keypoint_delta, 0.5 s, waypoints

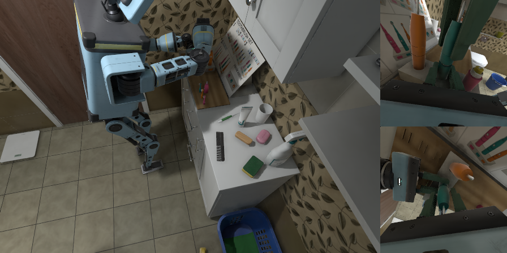R 84 856 1095, 2 100 0, 85 -2 -53, 35. L 83 913 1096, 45 21 -87, -89 1 -46, 27. Base. Camera 974, 1 84 55, 100 -1 0

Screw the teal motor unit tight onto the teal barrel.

R500500498502500443499500564 L500500500524500512476500488 B500500500
